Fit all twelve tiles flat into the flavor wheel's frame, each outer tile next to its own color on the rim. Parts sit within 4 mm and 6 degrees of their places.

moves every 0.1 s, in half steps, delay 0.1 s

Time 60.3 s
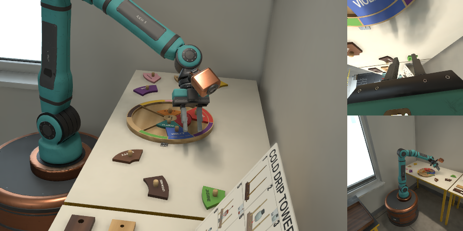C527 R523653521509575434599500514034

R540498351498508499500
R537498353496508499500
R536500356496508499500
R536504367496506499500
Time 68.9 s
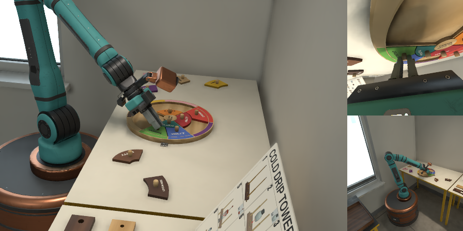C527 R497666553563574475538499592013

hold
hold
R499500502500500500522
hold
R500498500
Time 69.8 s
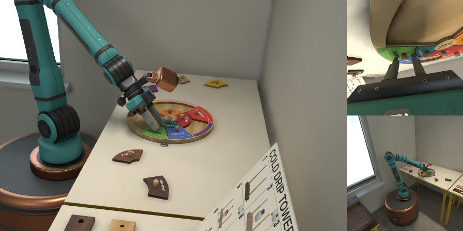C527 R497666553563574474538500592035

R483438479500510500500
R468432451499520502500
R448438421499532502500
R432456396501542502500
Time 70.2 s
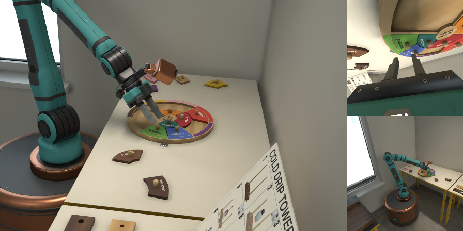C527 R494657549561574471544500590035

R423474383501548502500
R422490380501548504500
R426500388501546504500
R434510402499540504500
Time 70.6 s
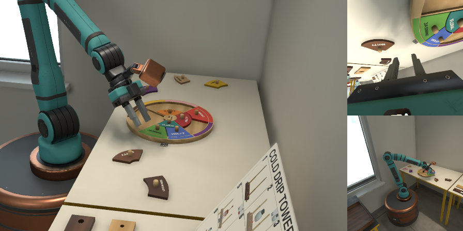C527 R483653532551575458564499577035

R444518420499534502500
R457522440499526502500
R470526458499518502500
R482524476
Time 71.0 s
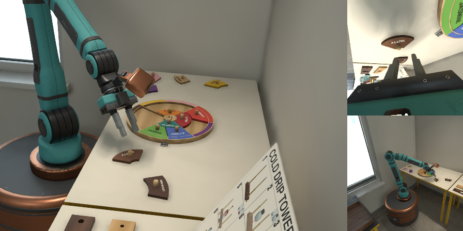C527 R474656519542576451577500564035

R491516489
R495510496
hold
hold
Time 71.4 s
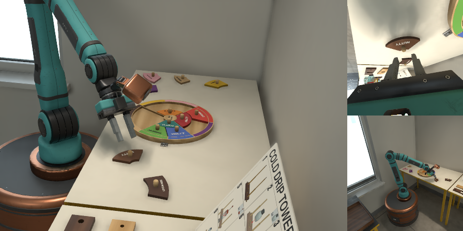C527 R473658517540576449579500562035

hold
hold
R504508495
R508520488
R511532482
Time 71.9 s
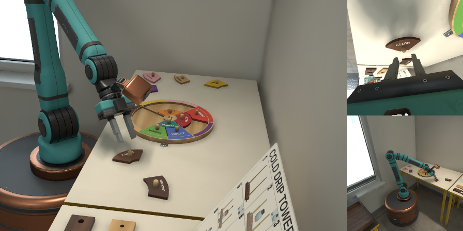C527 R473660516540576449579500562035

R514538479
R514536481
R511532482501502498500
R508522488
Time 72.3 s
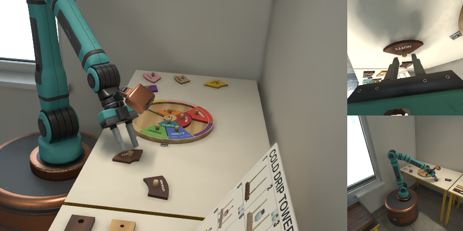C527 R476666513540576449579500562035

R504516493
R503508497
hold
hold
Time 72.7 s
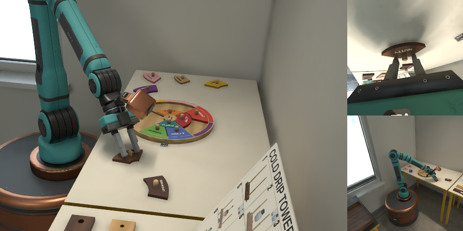C527 R476668512540576449579500561035

R500498500500500500466
hold
hold
R498498501
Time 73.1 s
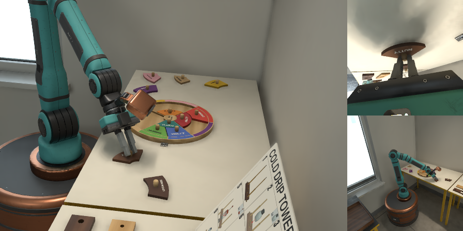C527 R477668512540576449579500561013

hold
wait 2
R499486502
R499470504498498499500
R503448511498494499500
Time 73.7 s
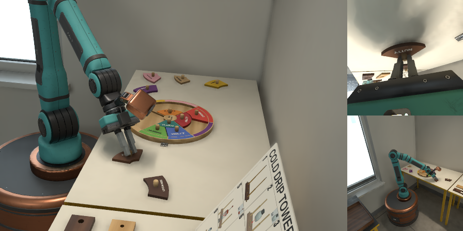C527 R477668512540576449579500561013

R505432526500488500500
R514428552500476500500
R523436579500466500500
R529452602500456500500
